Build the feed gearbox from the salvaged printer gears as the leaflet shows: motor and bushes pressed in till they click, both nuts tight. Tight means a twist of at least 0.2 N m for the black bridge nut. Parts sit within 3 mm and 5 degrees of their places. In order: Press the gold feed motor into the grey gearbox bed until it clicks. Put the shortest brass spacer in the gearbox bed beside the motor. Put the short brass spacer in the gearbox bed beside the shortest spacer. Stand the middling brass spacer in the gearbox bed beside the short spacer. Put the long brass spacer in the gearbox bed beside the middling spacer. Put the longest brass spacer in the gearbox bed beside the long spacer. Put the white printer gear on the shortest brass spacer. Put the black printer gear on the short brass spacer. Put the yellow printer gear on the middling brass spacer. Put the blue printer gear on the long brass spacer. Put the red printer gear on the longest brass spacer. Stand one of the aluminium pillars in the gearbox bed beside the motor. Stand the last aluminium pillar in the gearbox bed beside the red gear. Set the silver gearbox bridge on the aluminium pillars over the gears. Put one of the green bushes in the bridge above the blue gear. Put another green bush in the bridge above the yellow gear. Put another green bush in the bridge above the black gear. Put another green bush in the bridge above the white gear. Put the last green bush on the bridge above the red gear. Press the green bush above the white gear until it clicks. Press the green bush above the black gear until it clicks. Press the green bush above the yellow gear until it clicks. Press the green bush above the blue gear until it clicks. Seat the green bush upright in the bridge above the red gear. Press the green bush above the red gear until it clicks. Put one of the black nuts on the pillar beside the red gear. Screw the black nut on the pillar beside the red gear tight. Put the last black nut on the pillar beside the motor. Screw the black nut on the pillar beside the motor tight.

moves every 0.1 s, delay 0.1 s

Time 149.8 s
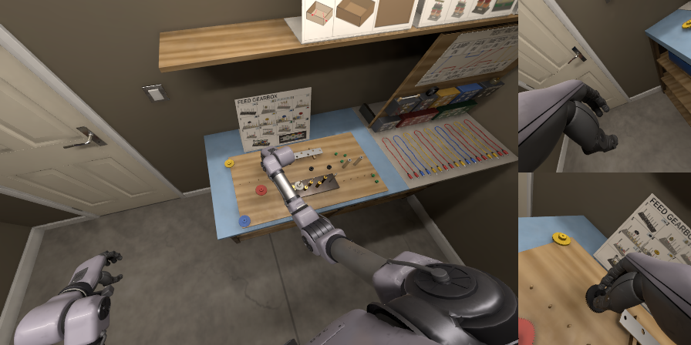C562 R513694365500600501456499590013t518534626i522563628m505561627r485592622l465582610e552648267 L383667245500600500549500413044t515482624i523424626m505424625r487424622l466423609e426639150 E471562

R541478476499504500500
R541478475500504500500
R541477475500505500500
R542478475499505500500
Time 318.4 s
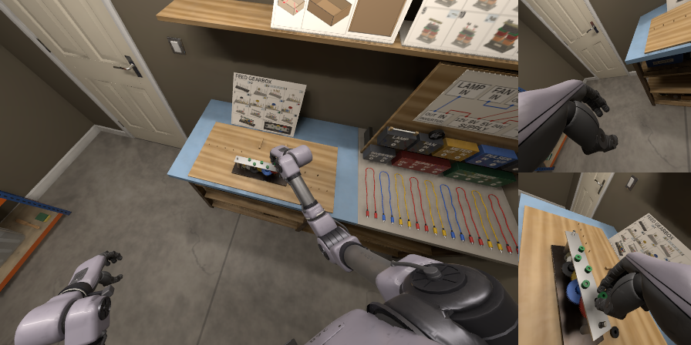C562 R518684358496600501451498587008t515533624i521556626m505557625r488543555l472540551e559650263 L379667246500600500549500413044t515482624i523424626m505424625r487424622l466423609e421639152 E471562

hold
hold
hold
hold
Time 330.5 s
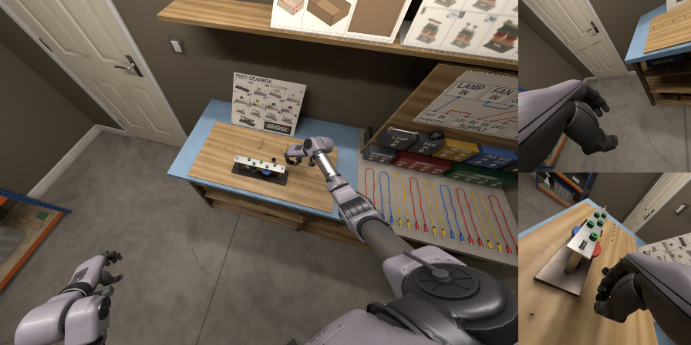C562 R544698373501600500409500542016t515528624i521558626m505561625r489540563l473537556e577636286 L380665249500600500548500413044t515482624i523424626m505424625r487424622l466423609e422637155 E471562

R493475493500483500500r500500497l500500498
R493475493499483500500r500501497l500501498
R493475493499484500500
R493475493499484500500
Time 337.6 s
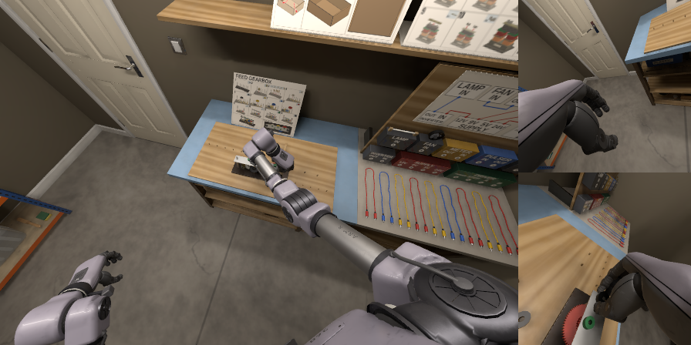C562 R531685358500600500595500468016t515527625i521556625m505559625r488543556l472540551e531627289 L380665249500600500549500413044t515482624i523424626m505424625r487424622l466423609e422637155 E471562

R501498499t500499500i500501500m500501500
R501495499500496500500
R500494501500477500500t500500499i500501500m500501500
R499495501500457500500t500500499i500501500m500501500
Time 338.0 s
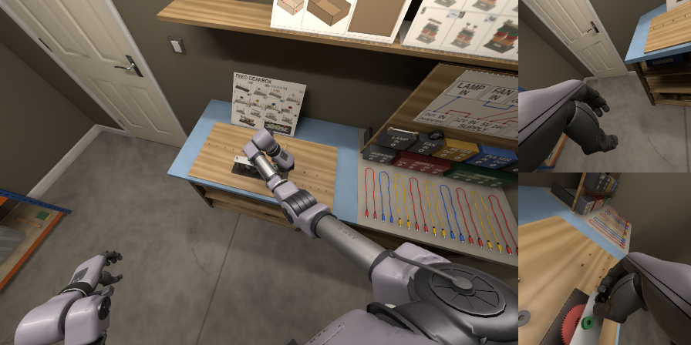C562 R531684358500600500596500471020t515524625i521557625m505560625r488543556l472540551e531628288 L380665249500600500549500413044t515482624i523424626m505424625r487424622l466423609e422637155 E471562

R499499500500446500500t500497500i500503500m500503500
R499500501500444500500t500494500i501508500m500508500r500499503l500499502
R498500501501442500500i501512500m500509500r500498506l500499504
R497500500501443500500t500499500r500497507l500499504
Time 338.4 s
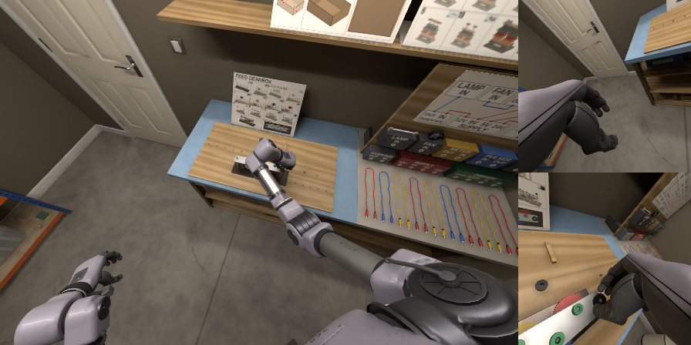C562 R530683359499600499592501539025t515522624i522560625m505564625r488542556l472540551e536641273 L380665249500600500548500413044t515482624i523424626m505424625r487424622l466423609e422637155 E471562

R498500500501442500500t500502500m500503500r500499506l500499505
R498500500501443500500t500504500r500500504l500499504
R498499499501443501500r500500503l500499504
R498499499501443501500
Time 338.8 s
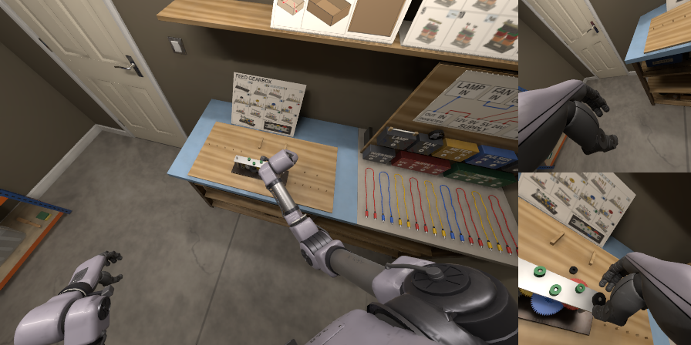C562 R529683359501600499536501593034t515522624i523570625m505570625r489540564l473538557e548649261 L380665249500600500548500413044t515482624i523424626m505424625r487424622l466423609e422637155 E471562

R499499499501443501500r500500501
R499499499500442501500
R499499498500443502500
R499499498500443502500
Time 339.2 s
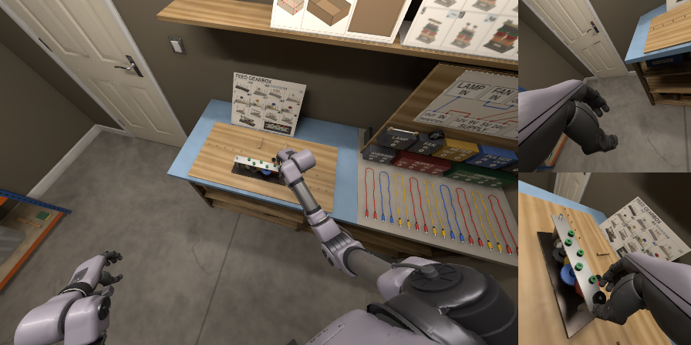C562 R529683358502600500456501590032t515523624i523570625m505570625r489540566l473538559e566649262 L380665249500600500548500413044t515482624i523424626m505424625r487424622l466423609e422637155 E471562

R500499498500443502500
R500498499499443501500
R501499498499442501500
R501498499499442501500
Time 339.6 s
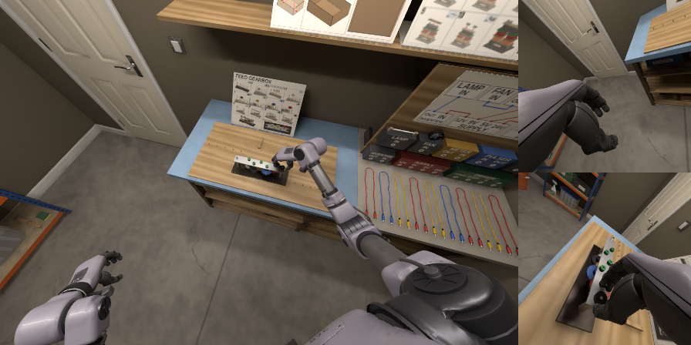C562 R529683357502600500405501531032t515523624i523570625m505570625r489540566l473538559e577642276 L380665249500600500549500413044t515482624i523424626m505424625r487424622l466423609e422637155 E471562

R502498499499442501500
R501498500499443501500
R501499499499443501500
R501500499499446500500
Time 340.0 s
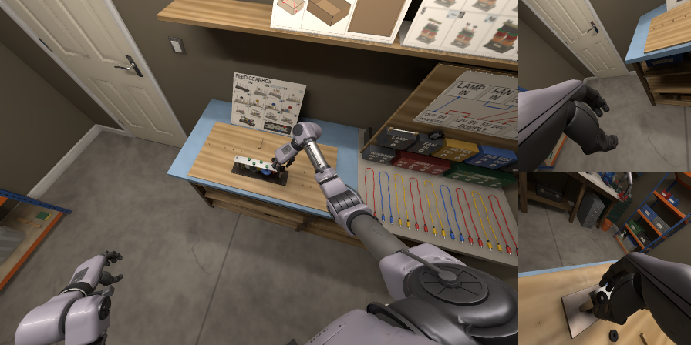C562 R530683357500600501412501453032t515523624i523570625m505570625r489540566l473538559e565632293 L380665249500600500549500413044t515482624i523424626m505424625r487424622l466423609e422637155 E471562

R500502499499465500500
R499506499499485499500
R501506499
hold
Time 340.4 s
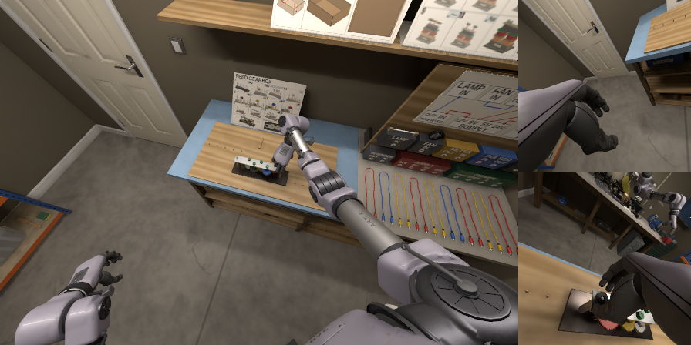C562 R530685356499600500446500416032t515523624i523571625m505570625r489540566l473538559e551621302 L380665249500600500549500413044t515482624i523424626m505424625r487424622l466423609e422637155 E471562

hold
hold
R499500502
R499500503
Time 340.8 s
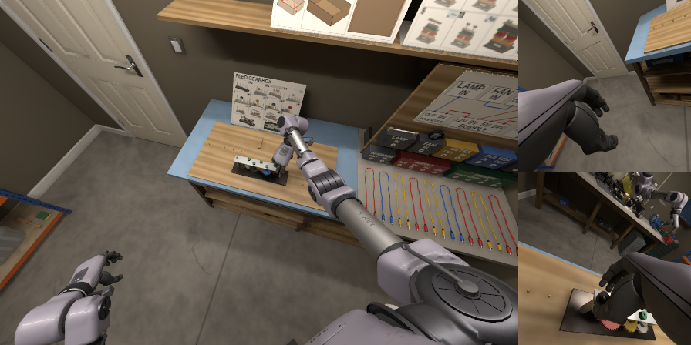C562 R530685356500600500446500416032t515523624i523571625m505570625r489540566l473538559e551621302 L380665249500600500549500413044t515482624i523424626m505424625r487424622l466423609e422637155 E471562

R499500503
hold
hold
hold
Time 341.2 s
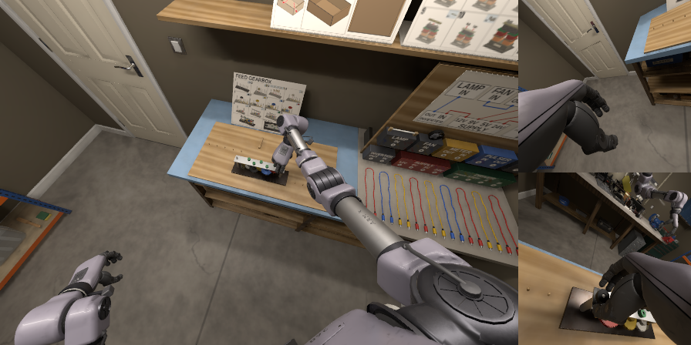C562 R530685357500600500446500416032t515523624i523571625m505570625r489540566l473538559e550619304 L380665249500600500549500413044t515482624i523424626m505424625r487424622l466423609e422637155 E471562

Rt500503500i500496500m500497500
R500500500500501500500t500507500i499495500m500495500
Rt500504500i499495500m500495500
R500500500500499500500t500504500i499494500m500495500
Rt500499500i499495500m500495500
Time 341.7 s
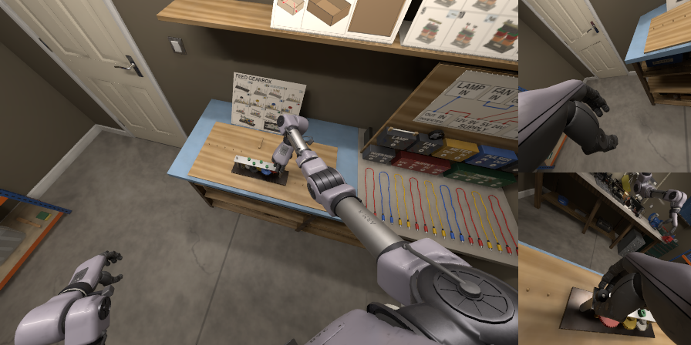C562 R530685357500600500445500416023t515527624i522566626m505565625r489540566l473538559e550619304 L380665249500600500549500413044t515482624i523424626m505424625r487424622l466423609e422637155 E471562

R499500500500503500500t501504499i500498499m500499499
R500501500500523500500t501511497i500497498m500497498r500500498l500500498
R500501501500543500500t502518495i500494497m500495497r500500497
R501500499500554500500l500500497
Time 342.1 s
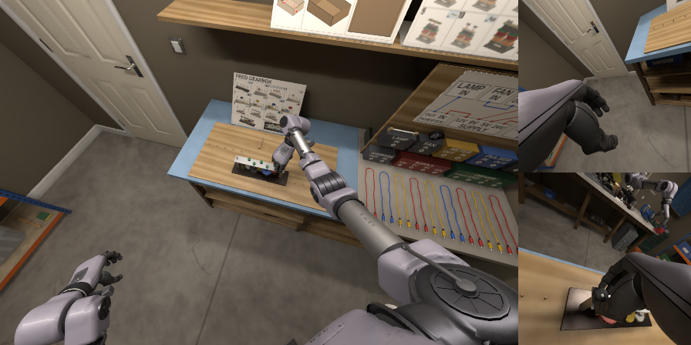C562 R530686358501600500430501428019t514529624i522564625m505563624r489540565l473538558e553622302 L380665249500600500548500413044t515482624i523424626m505424625r487424622l466423609e422637155 E471562

R500500499500557501500i499492498m500494498r500500497
R499500499500558501500i499491498r500500497l500500498
R499500499500558501500l500500498
R499500499501557501500r500500497l500500498
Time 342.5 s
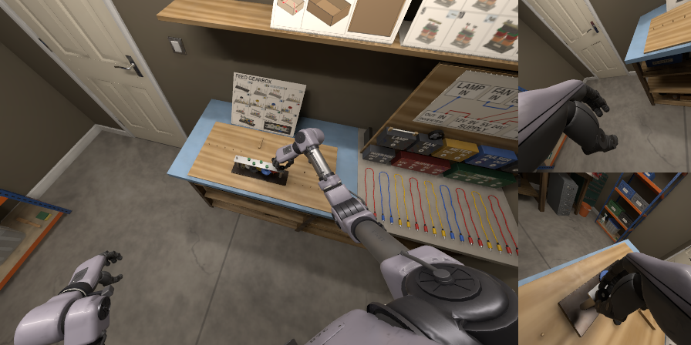C562 R529685358502600499400502500017t514530624i522563625m505562624r489540561l473538556e572637286 L380665249500600500548500413044t515482624i523424626m505424625r487424622l466423609e422637155 E471562

R499500500501557501500
R499500500501557501500r500501497l500501498
R499500500501557501500
R499500501501557500500
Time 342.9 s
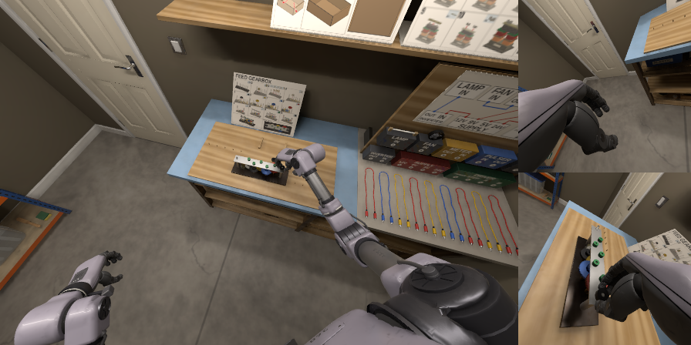C562 R529685358500600499431501572017t514530624i522563625m505562624r488541558l473538553e575646268 L380665249500600500549500413044t515482624i523424626m505424625r487424622l466423609e422637155 E471562

R499500501501558499500r500501498l500501498
R499500501500558499500
R499500501500558499500
R499500502500557499500
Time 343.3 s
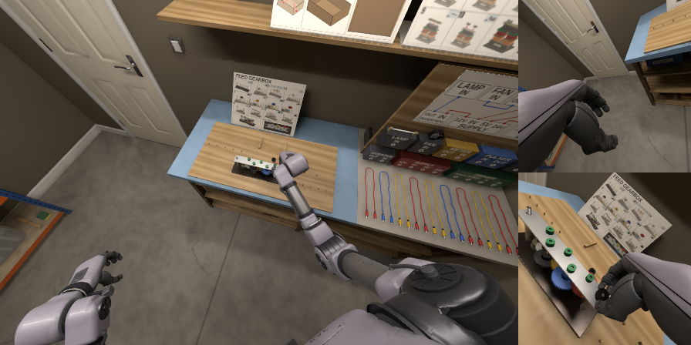C562 R529689359499600499505501600017t514530624i522563625m505562624r488542556l472539551e558654260 L380668250500600500549500413044t515482624i523424626m505424625r487424622l466423609e423640155 E471562

R500500502500556498500
R500500501500556498500
R500500501500558498500
R500500501500557498500t504516495i499493498r500501500l500501500
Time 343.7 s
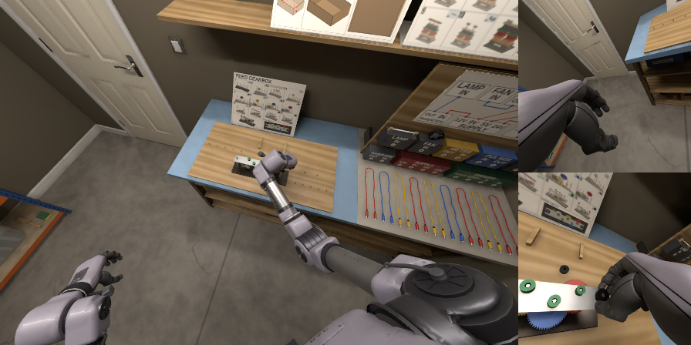C562 R529686358499600500576501565017t514530624i522563625m505561624r488542556l472539551e542646264 L380665249499600500549500413044t515482624i523424626m505424625r487424622l466423609e422637155 E471562

R500500501500557499500
R501500501499558499500
R501499501499553499500
R501499500499534499500
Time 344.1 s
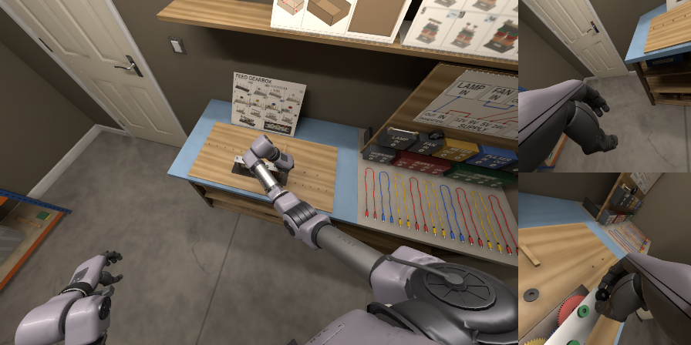C562 R529686358499600500600501490017t514530624i522563625m505561624r488543556l472540551e532634281 L380665249500600500549500413044t515482624i523424626m505424625r487424622l466423609e422637155 E471562

hold
hold
hold
Rt503512497i500494498m500496498
R501499501500499500500t501504499i500498499m500499499
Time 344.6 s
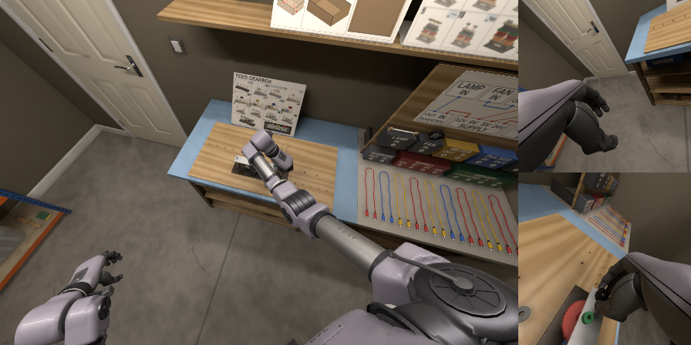C562 R529686358500600500595500470017t514530624i522563625m505561624r488543556l472540551e530627289 L380665249500600500549500413044t515482624i523424626m505424625r487424622l466423609e422637155 E471562

R501496501t500499500i500501500m500501500
R501494501500495500500
R501493502500478500500i500501500m500501500
R500496501500459500500t500500499i500501500m500501500
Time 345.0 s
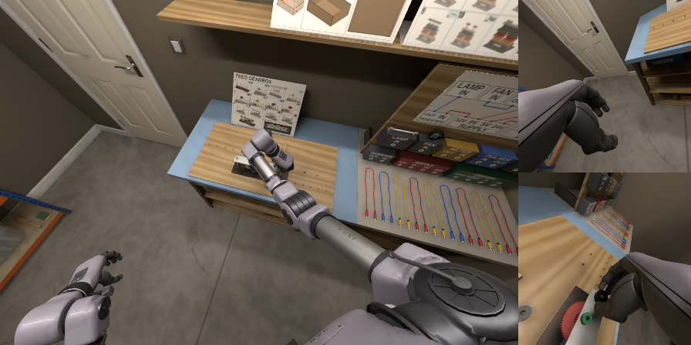C562 R530684358500600500597500476021t514527624i522564625m505563624r488543556l472540551e530628288 L380665249500600500549500413044t515482624i523424626m505424625r487424622l466423609e422637155 E471562

R499499499500448500500t500498500i500503500m500503500
R499500499500446500500t500496500i500505500m500505500r500499503l500499502
R500500499501445500500m500505501r500499505l501498505
R500501499501445500500i500503500m500504501r500499505l501498506
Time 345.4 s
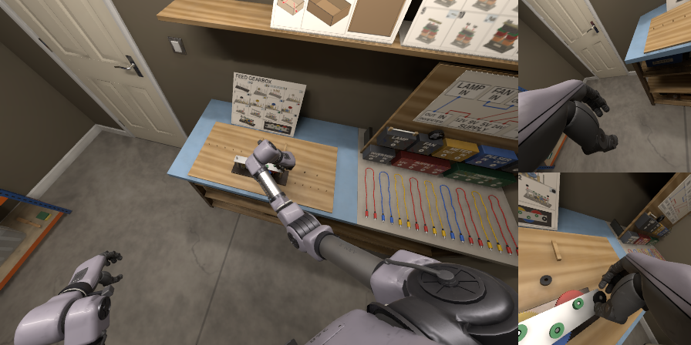C562 R529683358499600499589501546026t514526624i522568625m505566624r488542557l472540552e535640273 L380665249500600500548500413044t515482624i523424626m505424625r487424622l466423609e422637155 E471562

R500501499501445500500t501499500r500499506l500499505
R499500500501445500500i500501500r500499505l500500503
R499500500501446500500m500501500r500499504l500500502
R499500500501446501500
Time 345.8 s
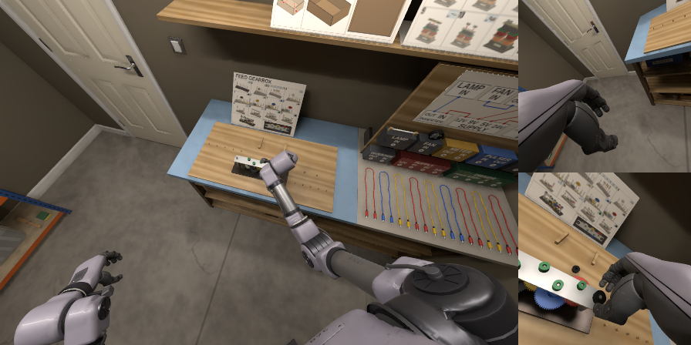C562 R529683358501600499532501595030t515524624i523570625m505569625r489541564l473538558e547649260 L380665249500600500548500413044t515482624i523424626m505424625r487424622l466423609e422637155 E471562

R500500499501445501500
R500499499500445501500
R500499500500445501500
R500500500500446502500r500500501
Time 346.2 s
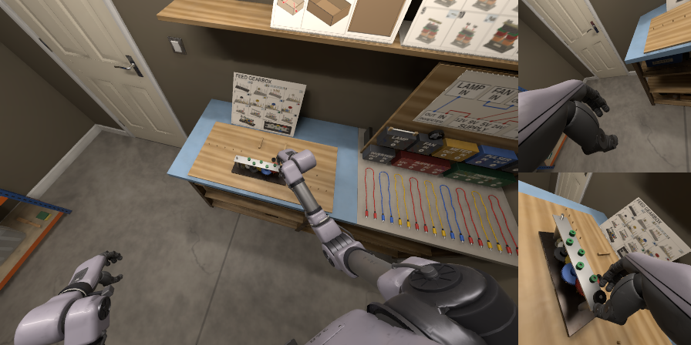C562 R529683358501600500457501590031t515524624i523570625m505570625r489540565l473538559e564650261 L380665249500600500548500413044t515482624i523424626m505424625r487424622l466423609e422637155 E471562

R501500499500445502500
R500499499499445501500
R500499500499445501500
R500499501499446501500
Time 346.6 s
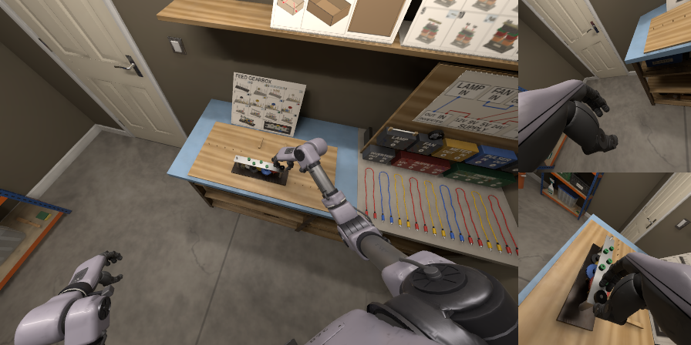C562 R529683357501600501406501534031t515524624i523570625m505570625r489540566l473538559e577644273 L380665249500600500549500413044t515482624i523424626m505424625r487424622l466423609e422637155 E471562

R501499500499445501500
R501499500499445501500
R500499500499445501500
R500499500499449500500
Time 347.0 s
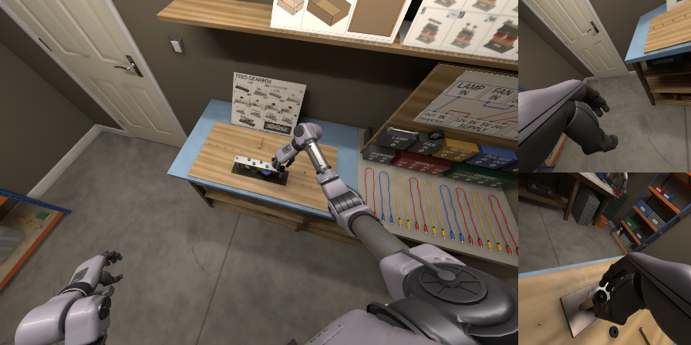C562 R530684357500600501409500459031t515524624i523570625m505570625r489540566l473538559e569634290 L380665249500600500549500413044t515482624i523424626m505424625r487424622l466423609e422637155 E471562

R499503499499467500500
R499507499499487499500
R501507498
hold
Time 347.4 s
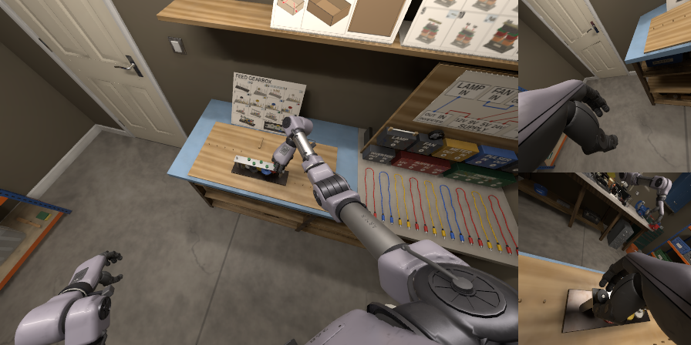C562 R530686357500600500432500427031t515524624i523570625m505570625r489540566l473538559e555625300 L380665249500600500549500413044t515482624i523424626m505424625r487424622l466423609e422637155 E471562

R500500500
hold
Ri500499500m500499500
R500500500500501500500t500504500i500496500m500495500
R500500500500502500500t500507500i499492500
R500500500500501500500t500508500i500496500m500495500
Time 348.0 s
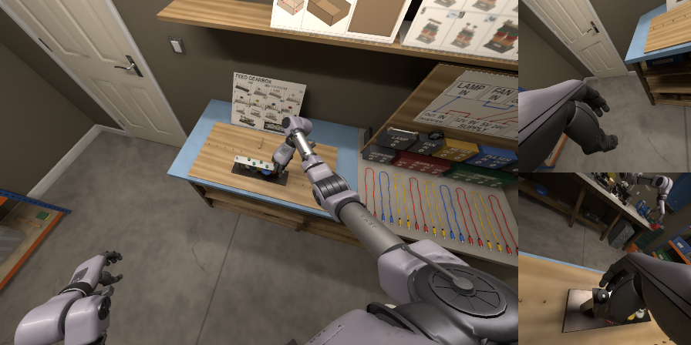C562 R530686357500600500432500427029t515525624i522569625m505569625r489540566l473538559e555624300 L380665249500600500549500413044t515482624i523424626m505424625r487424622l466423609e422637155 E471562

R500499500500499500500t500500501i500495500m500495500
Rt500499500i500499500m500499500
R499500500500503500500t501506498i500497499m500498498r500500499
R500501501500521500500t501514496i500495498m500496498r500500497l500500497
